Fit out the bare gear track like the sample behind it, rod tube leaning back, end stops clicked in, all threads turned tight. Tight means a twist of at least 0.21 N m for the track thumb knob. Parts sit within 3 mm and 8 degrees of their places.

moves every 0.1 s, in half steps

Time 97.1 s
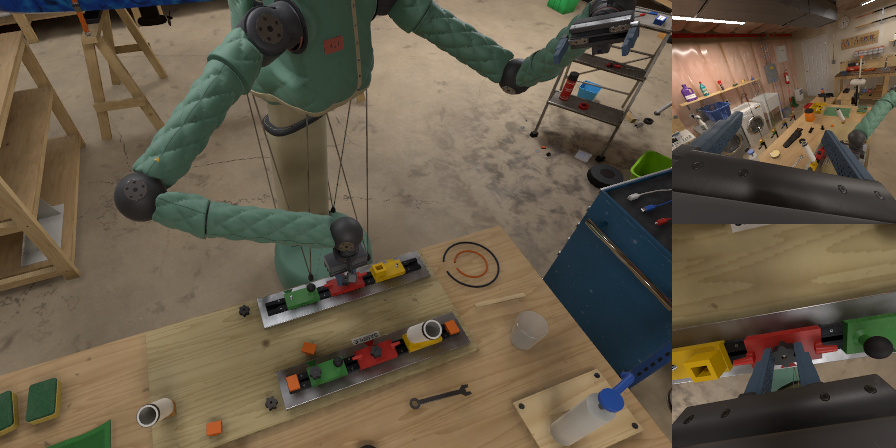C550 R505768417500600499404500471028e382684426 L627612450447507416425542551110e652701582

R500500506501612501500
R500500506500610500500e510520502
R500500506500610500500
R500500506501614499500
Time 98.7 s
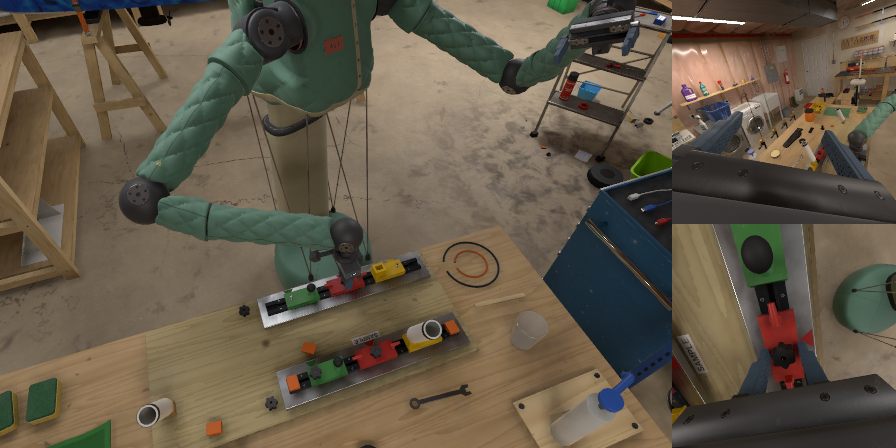C550 R505769417500600500464500593038e381690429 L627612450447507416425542551110e652701582

R500496503500456500500
R500496503500414500500e514492489
R501496501500392500500
R500496503500388500500
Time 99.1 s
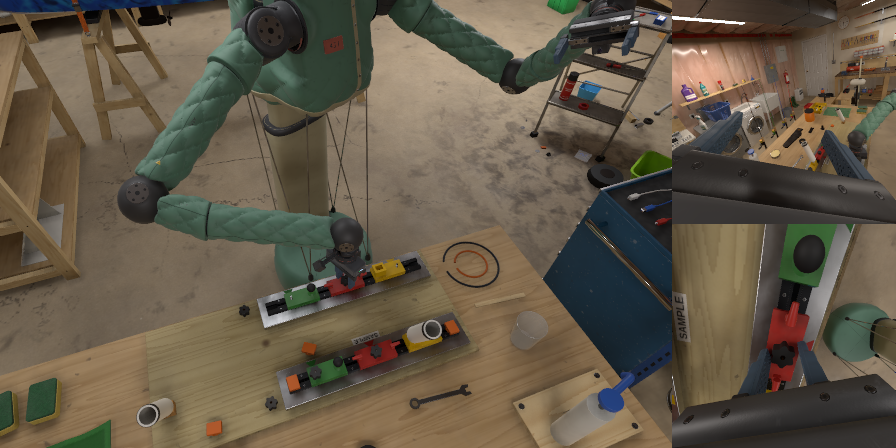C550 R505768417500600500423500564038e381687427 L627612450447507416425542551110e652701582

R500498503500390500500
R500496503499386499500
R500496503500386500500
R500496503500386500500e514492489
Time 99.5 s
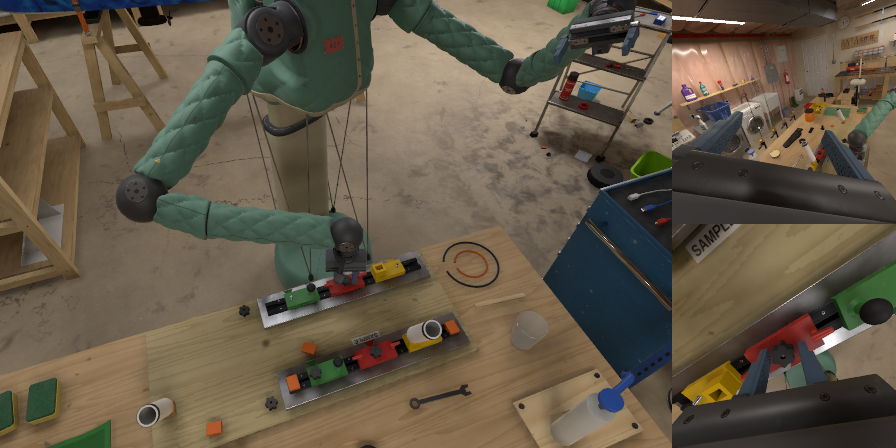C550 R505768417500600500400500500038e382685426 L627612450447507416425542551110e652701582

R501496501500390500500
R501496501500388500500
R500496503500388500500
R499496504500386500500
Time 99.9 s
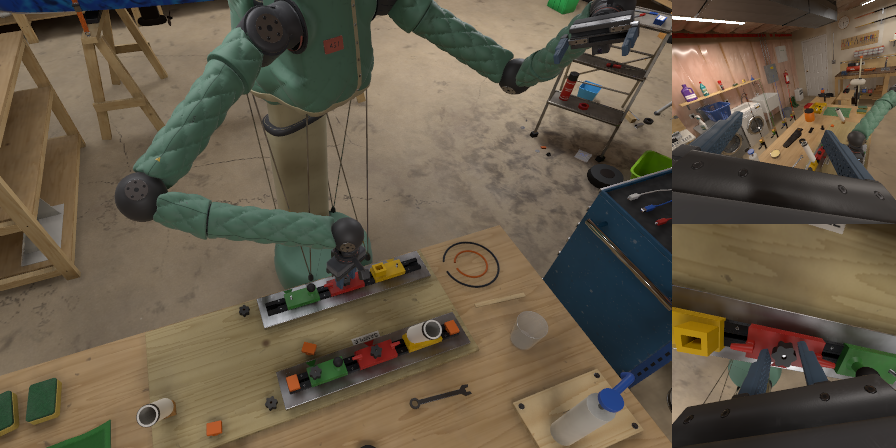C550 R505768417500600500437500422038e383682425 L627612450447507416425542551110e652701582

R500496503500386500500e514492489
R500496503500386500500
R500498503500390500500
R499498504500390500500
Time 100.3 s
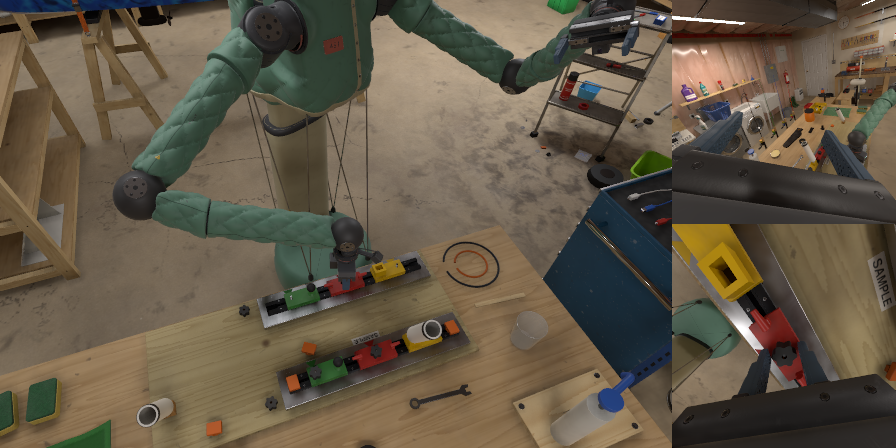C550 R505768417500600500512500401038e383680424 L627612450447507416425542551110e652701582

R500496503500388500500
R500496503500388500500
R500496503500388500500e516494490
R500496503500386500500
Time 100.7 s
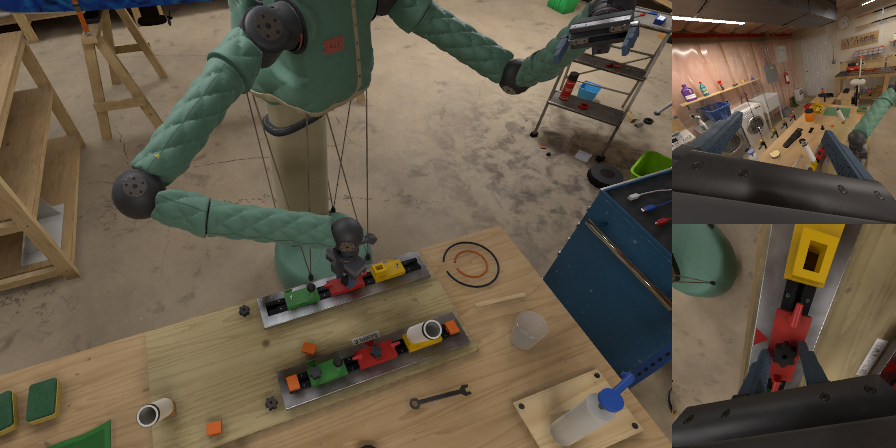C550 R505768417500600500579500439038e383678423 L627612450447507416425542551110e652701582

R500496503500386500500
R500498503501386501500
R501496501500388500500
R500498503500388500500
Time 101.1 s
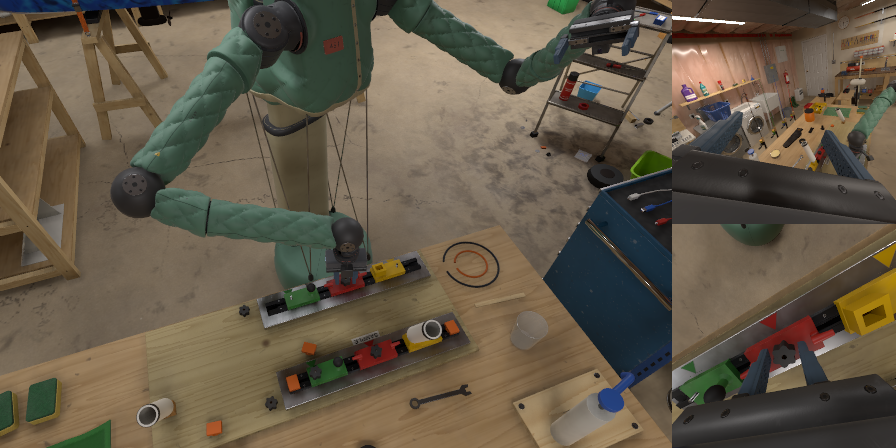C550 R505768417500600500599500515038e384676422 L627612450447507416425542551110e652701582

R500496503500388500500e516492490
R500496503500386500500
R500496503500386500500
R499498504499394501500
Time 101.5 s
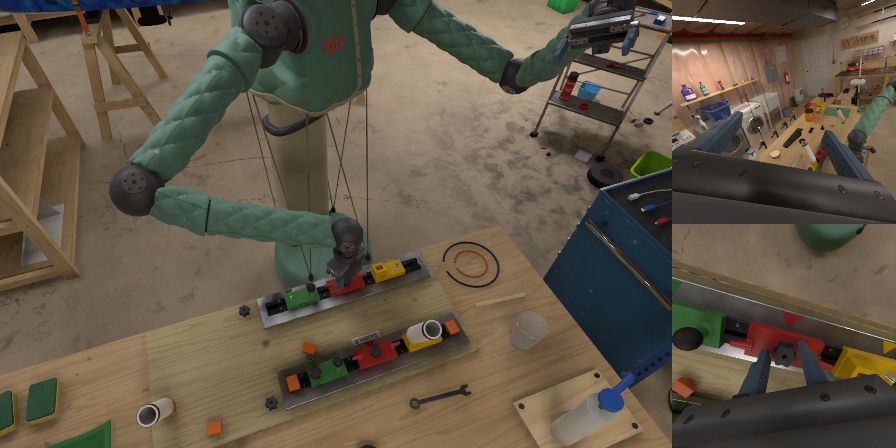C550 R505768417500600500558500581038e385673421 L627612450447507416425542551110e652701582

R500496503499432501500
R500496503500474500500
hold
hold
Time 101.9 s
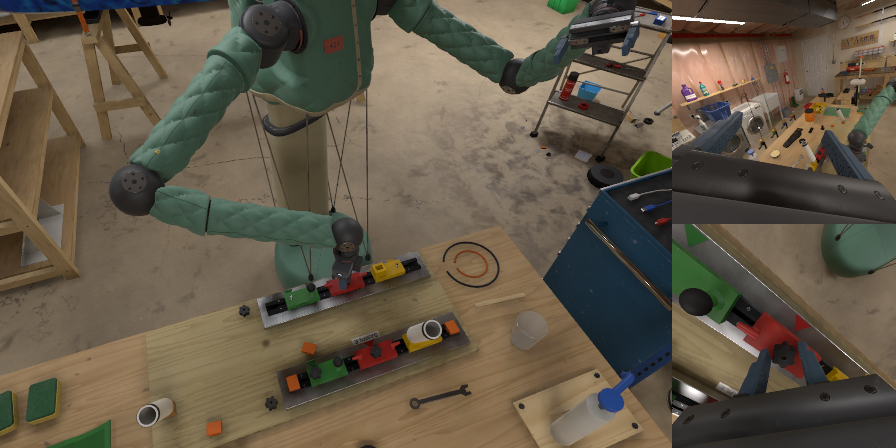C550 R505768417500600500531500595038e385673421 L627612450447507416425542551110e652701582

R500496503500500500462
hold
hold
hold
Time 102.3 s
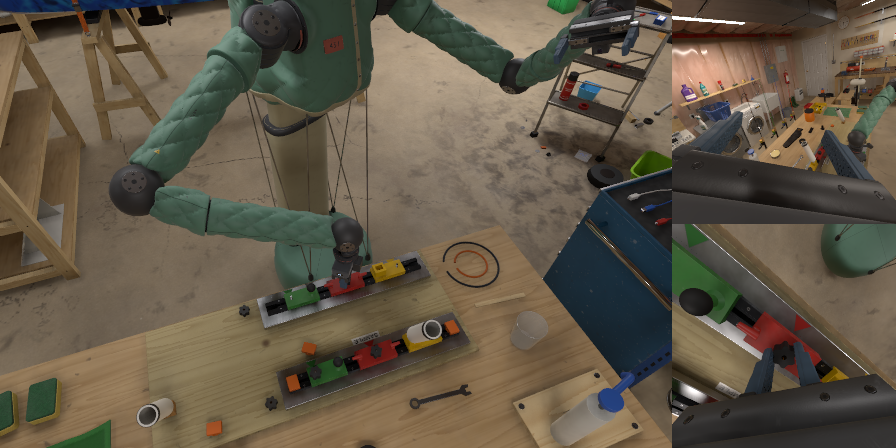C550 R505768417500600500531500595028e385673421 L627612450446507416425542551110e652701582

R501496501500508500500
R501498501499546501500
R500498503499586501500
R500498503499608499500
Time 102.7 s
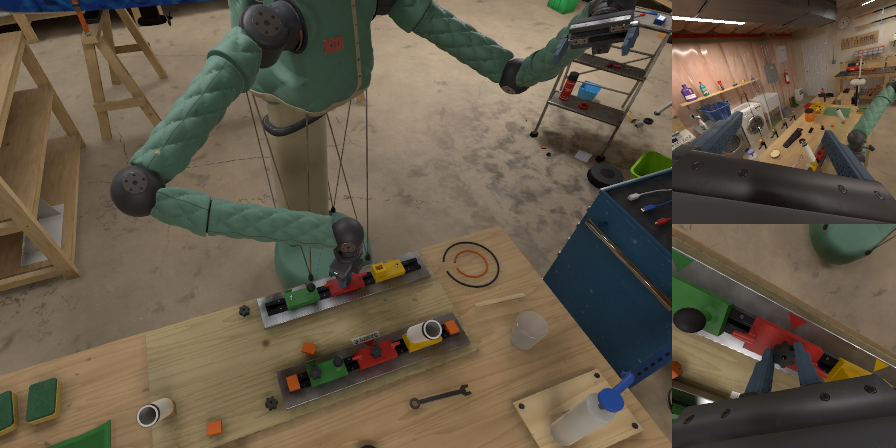C550 R505768417499600500558500582028e385674421 L627612450447507416425542551110e652701582

R500498503499614499500e507510499
R500498503499610499500
R500498503500612500500
R500498503500612500500
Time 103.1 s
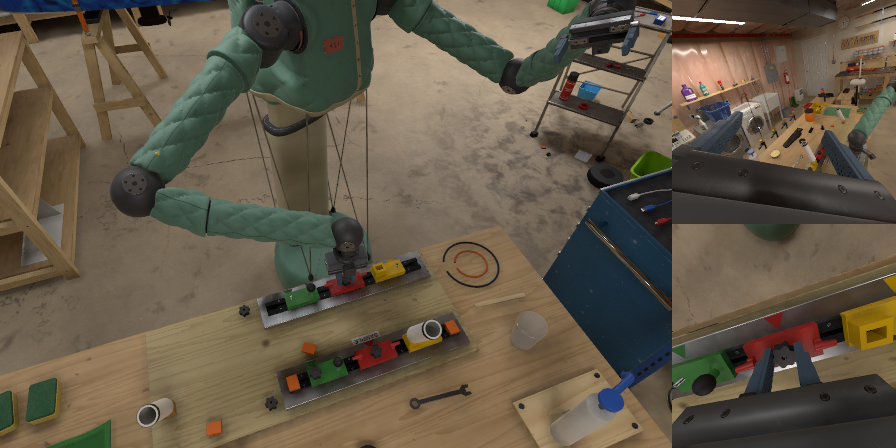C550 R505768417500600500599500515028e384675422 L627612450447507416425542551110e652701582

R500498503499612501500
R500498503499614501500
R499498501500612500500
R499498501499614499500e508514500
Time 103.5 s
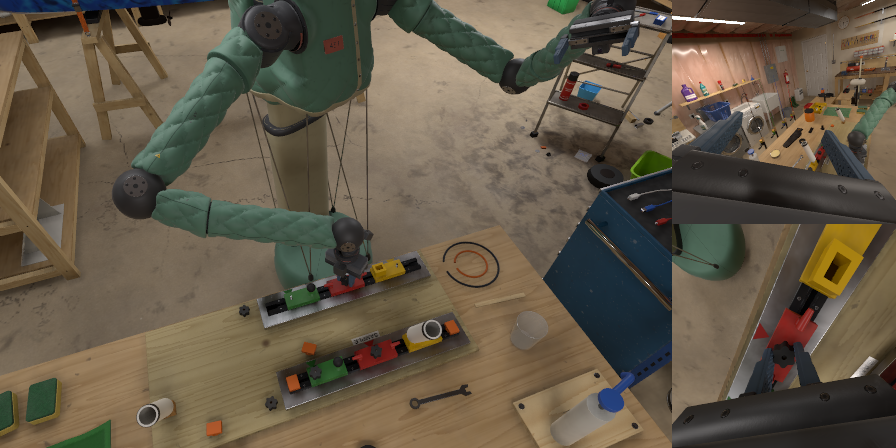C550 R505768417500600500586500448028e384678423 L627612450446507416425542551110e652701582

R499498501497612500500
R500498503499612501500
R500498503500612500500
R500498503500612500500
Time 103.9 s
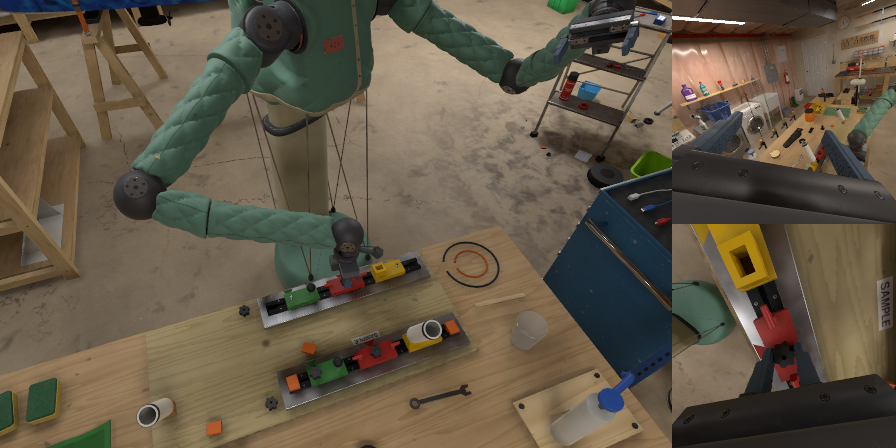C550 R505768417500600500513500401028e383680424 L627612450447507416425542551110e652701582

R499498504500612500500e508516500
R499498504500614500500
R499498504500612500500
R499498504500614500500
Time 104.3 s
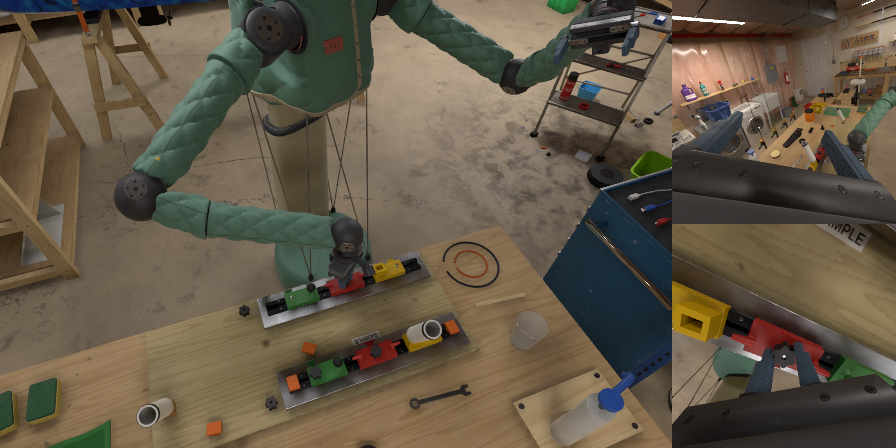C550 R505768417500600500446500416028e382682425 L627612450446507416425542551110e652701582

R500498506500614500500
R500498506500612500500
R500498506500614500500e513518502
R500498506500612500500
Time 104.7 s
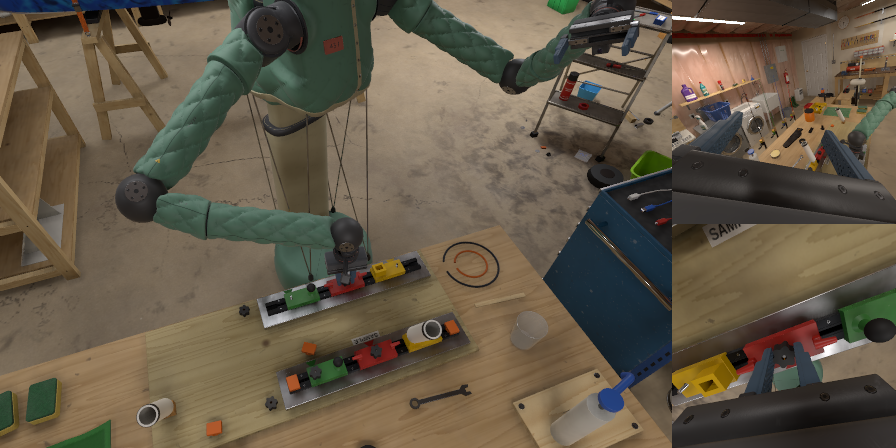C550 R505768417500600500402500481028e382685426 L627612450446507416425542551110e652701582

R501498504500610500500
R501498504500614500500
R501498504501612499500
R501498504501612499500
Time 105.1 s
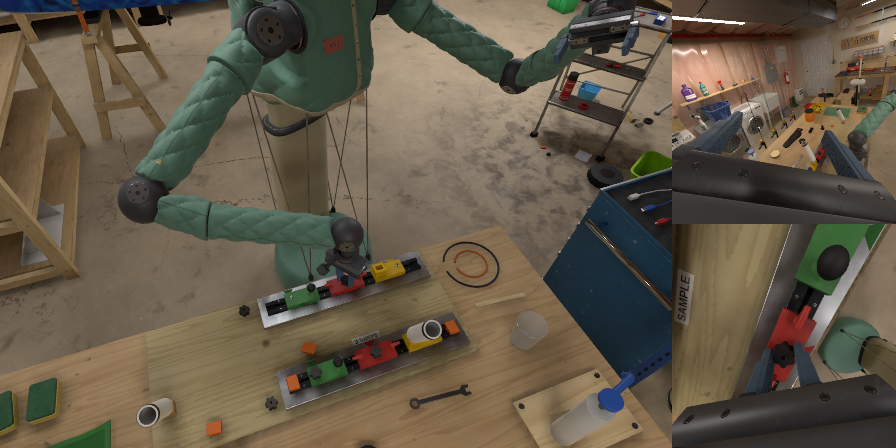C550 R505769417500600500424500565028e381688428 L627612450446507416425542551110e652701582

R500498503500604500500e510520502
R500498503500570500500
R500498503500528500500
hold
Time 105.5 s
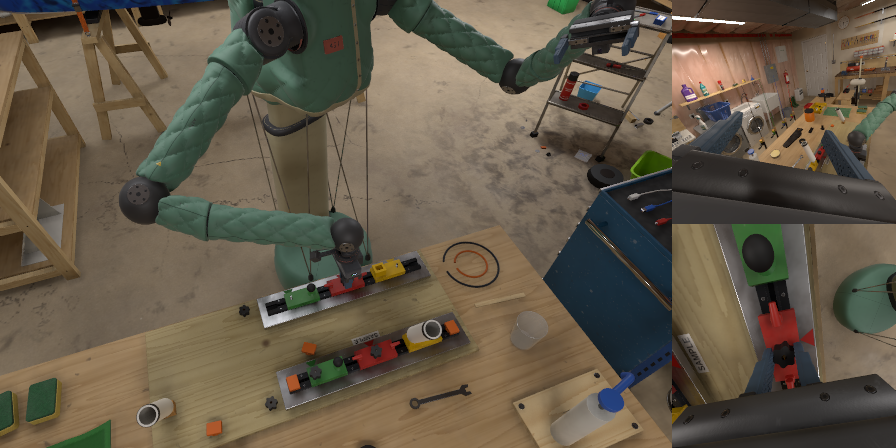C550 R505769417500600500464500593028e381689428 L627612450447507416425542551110e652701582

hold
R500498503500500500510
hold
hold
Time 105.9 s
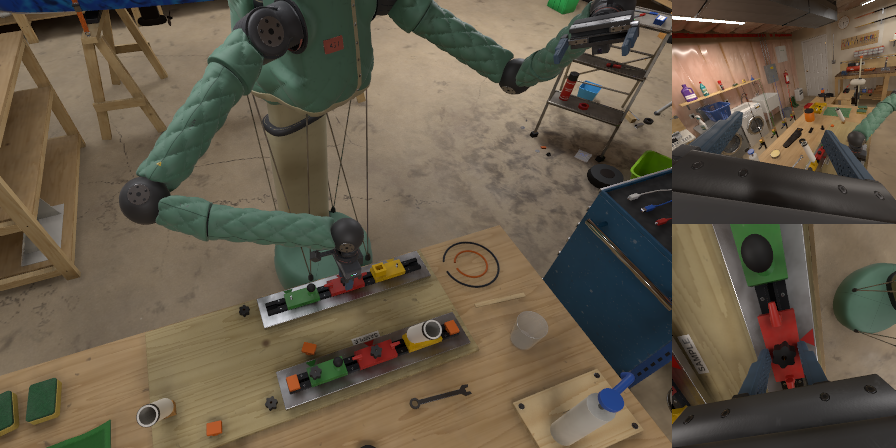C550 R505769417500600500464500593038e381689428 L627612450447507416425542551110e652701582

hold
R500496503500492500500
R500496503500456500500
R500496503500414500500
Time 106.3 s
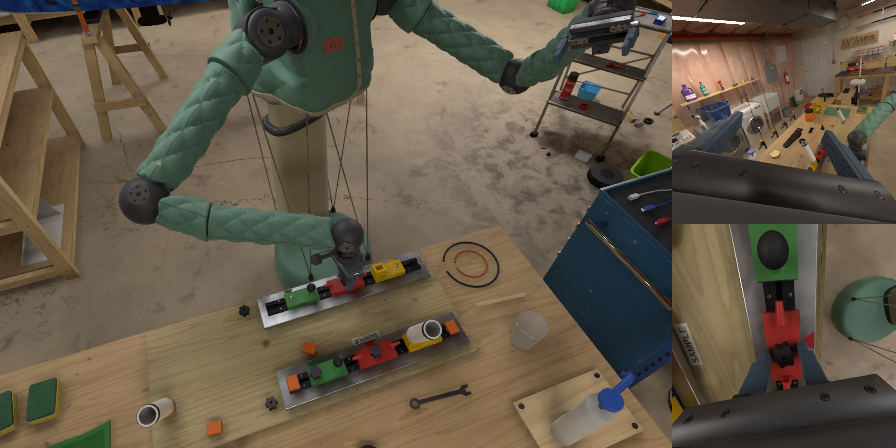C550 R505769417500600500446500584038e381689428 L627612450447507416425542551110e652701582

R500496503500392500500
R500496503500388500500
R500496503500390500500
R500498503500388500500e514492489
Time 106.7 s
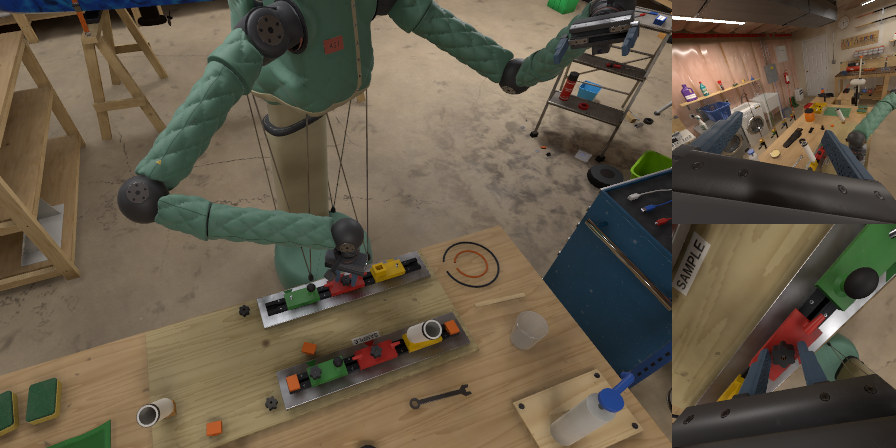C550 R505769417500600500405500530038e382687427 L627612450447507416425542551110e652701582

R500496503500386500500
R500496503500390500500
R500496503500388500500
R500496503500386500500
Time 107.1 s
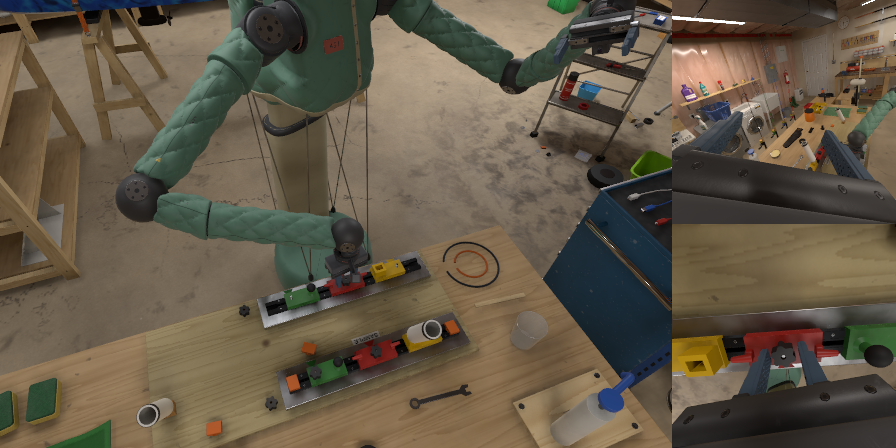C550 R505769417500600500417500444038e382684425 L627612450447507416425542551110e652701582

R500496503500388500500e514492489
R500496503500388500500
R500498503500386500500
R499498504500386500500
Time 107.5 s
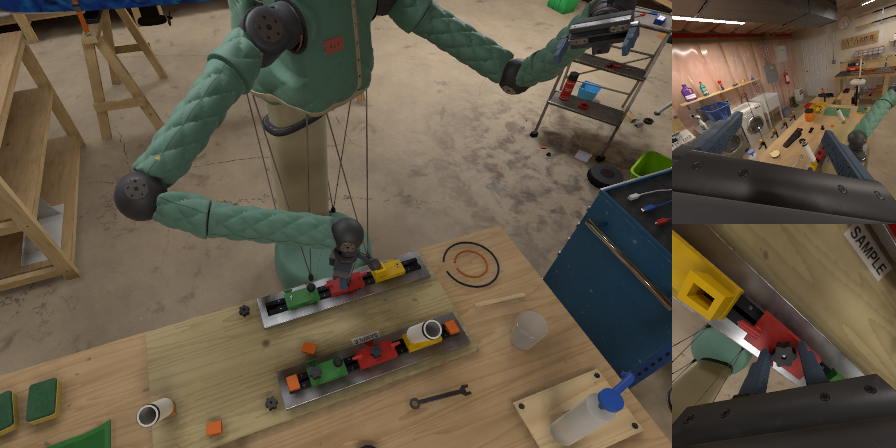C550 R505769417500600500483500401038e383681424 L627612450447507416425542551110e652701582

R500496503500388500500
R500496503500390500500
R500496503501388501500e517492489
R500496503501390501500
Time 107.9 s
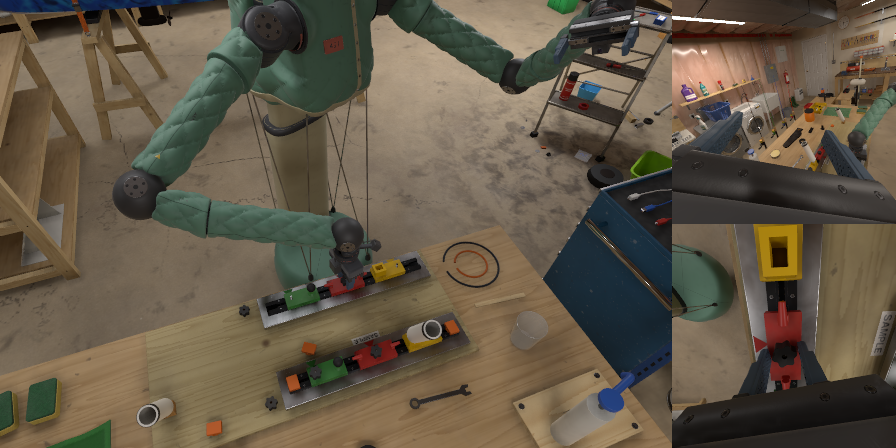C550 R505769417499600500558500418038e383679423 L627612450447507416425542551110e652701582

R500496503500388500500
R500498503500386500500
R500496503500386500500
R500496503500388500500
